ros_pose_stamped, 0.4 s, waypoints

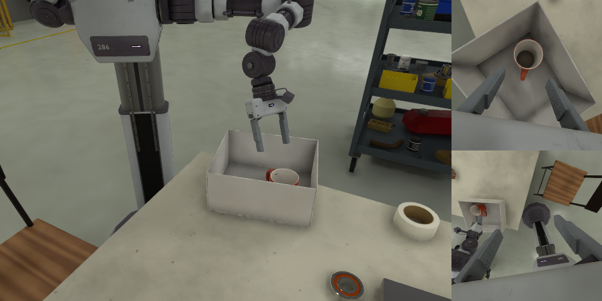R 489 69 576, 0 0 -100, 0 -100 0, 104. L 439 458 179, 37 18 -91, 43 -90 0, 80. Camera 1223 267 666, -84 6 -54, 7 100 0
right_pose: {position: {x: 0.4886, y: 0.0687, z: 0.5763}, orientation: {x: 1.000, y: 0.000, z: -0.002, w: 0.001}}
right_gripper: {position: 0.1040}
left_pose: {position: {x: 0.4392, y: 0.4583, z: 0.1786}, orientation: {x: -0.954, y: -0.214, z: -0.206, w: 0.046}}
left_gripper: {position: 0.0795}

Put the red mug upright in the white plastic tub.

right_pose: {position: {x: 0.4888, y: 0.0685, z: 0.5763}, orientation: {x: 1.000, y: 0.000, z: -0.001, w: 0.000}}
left_pose: {position: {x: 0.4402, y: 0.4575, z: 0.1773}, orientation: {x: -0.953, y: -0.215, z: -0.207, w: 0.047}}
